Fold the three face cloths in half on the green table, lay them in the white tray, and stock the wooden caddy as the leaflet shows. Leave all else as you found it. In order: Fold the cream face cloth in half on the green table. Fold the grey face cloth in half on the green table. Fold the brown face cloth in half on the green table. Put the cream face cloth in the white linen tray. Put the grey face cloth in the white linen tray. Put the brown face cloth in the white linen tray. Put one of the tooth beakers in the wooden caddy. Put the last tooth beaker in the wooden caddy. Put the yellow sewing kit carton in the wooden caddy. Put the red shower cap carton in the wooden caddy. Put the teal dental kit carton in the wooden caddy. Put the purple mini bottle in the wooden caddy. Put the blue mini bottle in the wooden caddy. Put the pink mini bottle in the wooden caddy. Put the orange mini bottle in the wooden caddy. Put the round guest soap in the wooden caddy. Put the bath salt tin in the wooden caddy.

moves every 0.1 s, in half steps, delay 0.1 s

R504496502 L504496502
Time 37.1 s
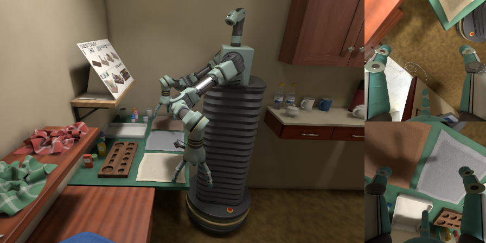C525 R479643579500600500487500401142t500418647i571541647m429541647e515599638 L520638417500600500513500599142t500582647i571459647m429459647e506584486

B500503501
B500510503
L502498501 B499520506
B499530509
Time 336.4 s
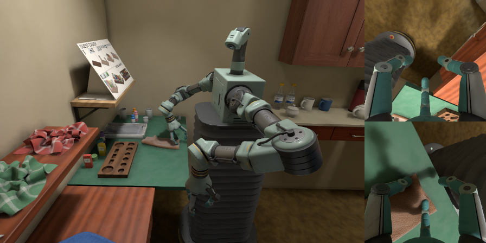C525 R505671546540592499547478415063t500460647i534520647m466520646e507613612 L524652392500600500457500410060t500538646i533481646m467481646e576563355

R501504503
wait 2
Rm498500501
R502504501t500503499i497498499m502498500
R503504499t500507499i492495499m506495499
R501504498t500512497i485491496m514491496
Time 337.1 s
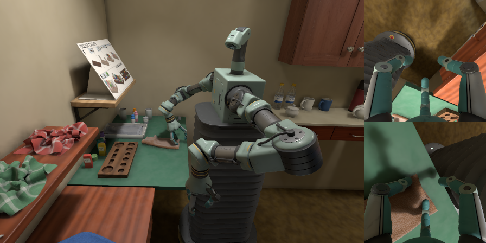C525 R504672546539592498547478415058t500463646i532518646m468520646e507613612 L524652392500600500457500410060t500538646i533481646m467481646e576563355

R502504496t500518495i479488492m521486492
R501502498t500519494i479488491m523486491
R500500496t500511497i488493496m513492496
R499500497t500504500i498499501m503498501
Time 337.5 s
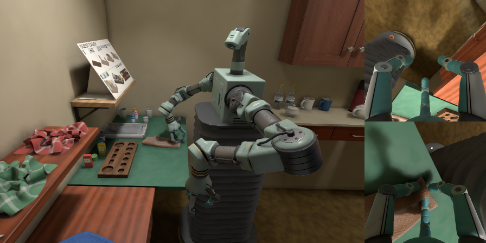C525 R504672545540592499547478415015t500481641i512507639m488507639e507613611 L524652392500600500457500410060t500538646i533481646m467481646e576563355

R498504495t500500503i503502504m497501504
R497506496t500499502i504502503m497502503
R497506496t500496502i507504504m494504504
R499506497t500494502i509505504m491505504
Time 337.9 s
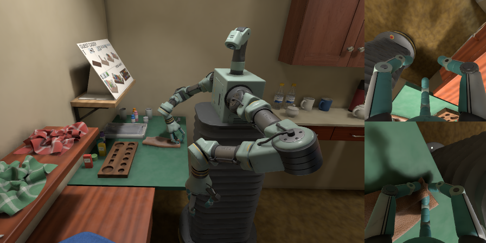C525 R504673544540592499547478415019t500480644i515508643m487508642e506614610 L524652393500600500457500410060t500538646i533481646m467481646e576563355

R498504495t500493503i509505504m490505505
R498504495t500494503i504502502
R496504494t500494504m490505505
R496504494499500502500t500497501i497498499m496501502
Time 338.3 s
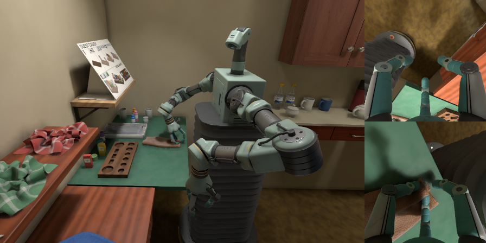C525 R504673543540592499547479414027t500478645i522512646m485510644e505614609 L524652393500600500457500410060t500538646i533481646m467481646e576564355

R495504493t500503499i491495496m504497499
R495504493t500510496i483490492m512492494
R495502493t500516493i478488487m518489489
R499502493t500518492i479488487m518488488
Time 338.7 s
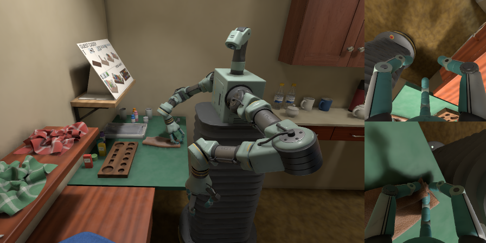C525 R502674542539592499547479414011t500483643i511506642m491506641e505614608 L524652393500600500457500410060t500538646i533481646m467481646e576564355

R501500494t500517492m517489489
R503502495i483490488m517489488
R500502496t500517492i482489488
R500504496m518488488
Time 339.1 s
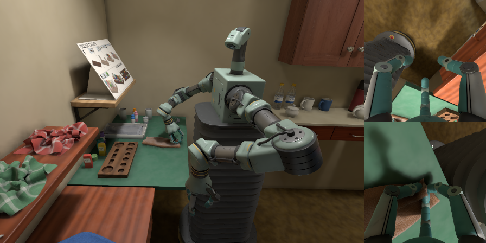C525 R502674541539592499547479415009t500484643i510506642m492506641e504615608 L524652393500600500457500410060t500538646i533481646m467481646e576563355

R499504493
R499504493t500517491i481489487m518488487
R498504490t500518491
hold
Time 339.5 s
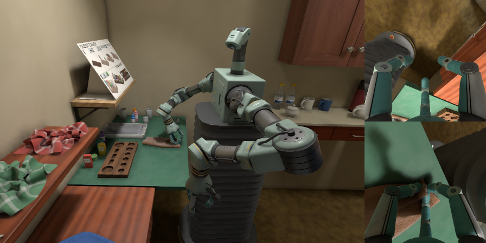C525 R502674541539592499547479414009t500484644i510506642m492506642e504615607 L524652393500600500457500410060t500538646i533481646m467481646e576563355

R499502493
Rm519488487
hold
R502502496
hold
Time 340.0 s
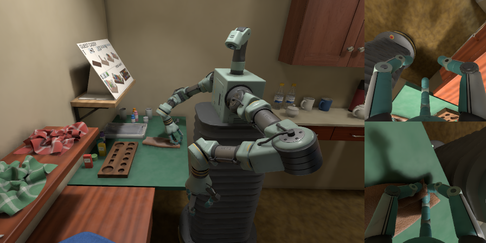C525 R501674540539592499547479414008t500484644i510506643m492506642e503615606 L524652393500600500457500410060t500538646i533481646m467481646e576564355

Rm519488486
R502502496i480488486
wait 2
R498486499500500500500t500519490
R495472497
R489448499501500498500m519487486
R484430501
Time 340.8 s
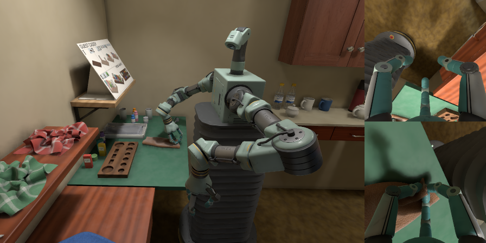C525 R500670540539592499547479414008t500485644i510506643m492506642e501612606 L524652392500600500457500410060t500538646i533481646m467481646e576563355

R480416504501500498500m520487485
R476414504i480488485
R474416503502498501500
R470418503
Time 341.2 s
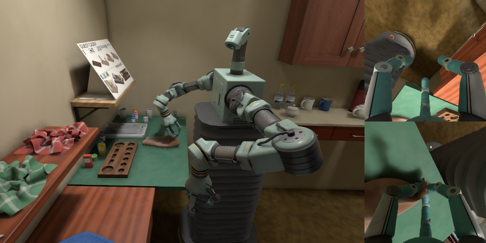C525 R496656540540592500547480414008t500485644i510506643m492506642e495602607 L524652392500600500457500410060t500538646i533481646m467481646e576563355

R467418504501500503500e473442495
R464418504500500504500
R464418504499500506500
R464418504499500506500
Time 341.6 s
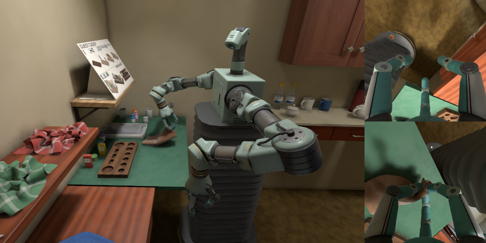C525 R490643540537593500548481414008t500485644i509506643m492506642e491591607 L524652392500600500457500410060t500538646i533481646m467481646e576563355

R464420504502504505500
R463420506502506505500
R462420508503510508500
R462420508504514511500
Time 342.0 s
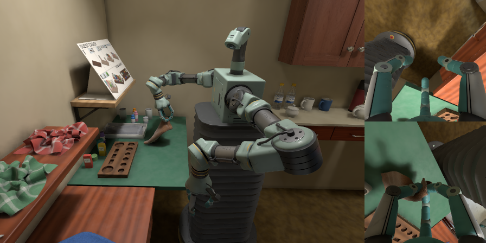C525 R484629541534594500546483413008t500485644i510506643m492506642e489580607 L524652392500600500457500410060t500538646i533481646m467481646e576563355

R462422510505516512500
R463422511505518512500e495442497
R465428512505520512500
R471438512506524510500
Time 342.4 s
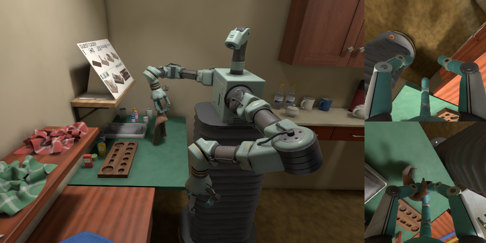C525 R477616542528596500538489408008t500485644i510505643m493506642e488569607 L524652393500600500457500410060t500538646i533481646m467481646e576563355

R478458516506532510500
R487474518507540508500
R492488521506546505500
R495492520506548505500
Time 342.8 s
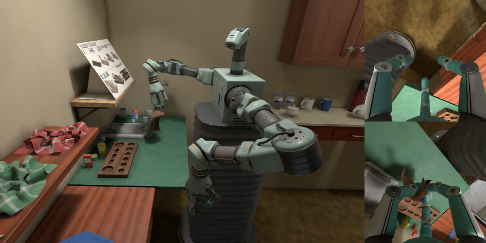C525 R473611545523597499518494402008t500485644i510505643m493506642e490563609 L524652392500600500457500410060t500538646i533481646m467481646e576563355

R496494521506548505500
R496492521506548505500
R496494521506548505500
R495494520506548505500
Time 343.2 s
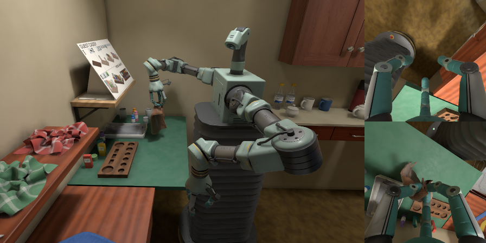C525 R472610548520598497493498400008t500485644i510504643m494507642e492561611 L524652393500600500457500410060t500538646i533481646m467481646e576563355

R495494518508548506500
R495494518508548506500
R497492519506548505500
R497494519506546505500t500519490m517486486
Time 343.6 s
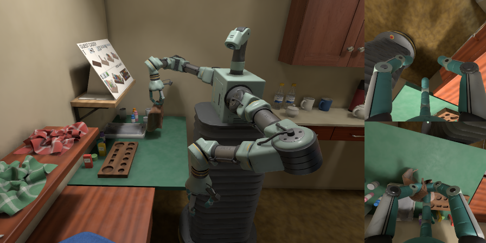C525 R471610551515599496462502407008t500485644i511504643m495507642e495558615 L524652393500600500457500410060t500538646i533481646m467481646e576563355

R497494514503532504500
Ri478490485
hold
hold
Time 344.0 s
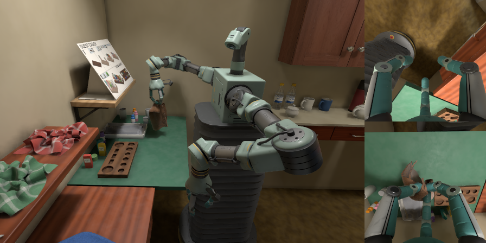C525 R470609552513599495450502414008t500485645i511504643m495507642e497557616 L524652393500600500457500410060t500538646i533481646m467481646e576563355

hold
R501496507502516501500t500519489e503502504
R500496513503532504500
R500496518503546504500
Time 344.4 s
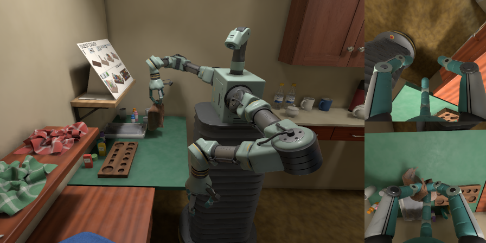C525 R470609553512599495446503416008t500485644i511504643m495507642e497557617 L524652393500600500457500410060t500538646i533481646m467481646e576563355

R499498520502548505500
R499498520500550504500
R498498521500548504500
R498498521500550504500
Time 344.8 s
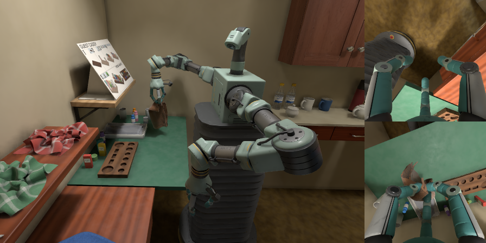C525 R469609556508599493423501437008t500485644i511503643m496508642e501556620 L524652393500600500457500410060t500538646i533481646m467481646e576563355

R498498521501548503500m516485486
R499498520501548503500
R499498520501548503500
R499498520500550504500
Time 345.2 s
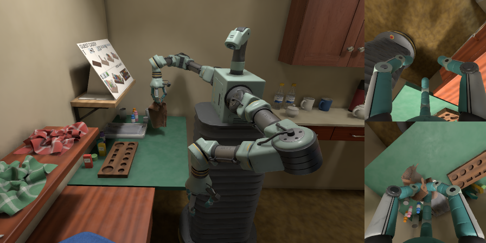C525 R468609559504600492408500461008t500485644i512502643m497508641e504555623 L524652393500600500457500410060t500538646i533481646m467481646e576563355

R499498520500550504500
R497498519500550504500
R497496519500548504500
R498498517500548504500
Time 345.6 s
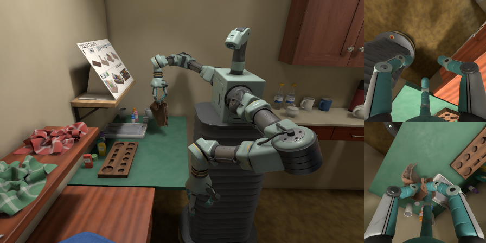C525 R468609562499600492401498486008t500485644i512502643m497508641e507554625 L524652393500600500457500410060t500538646i533481646m467481646e576563355

R500498518500548504500
R500498518499548506500
R498498517496548507500
R498500517496548507500i476492485
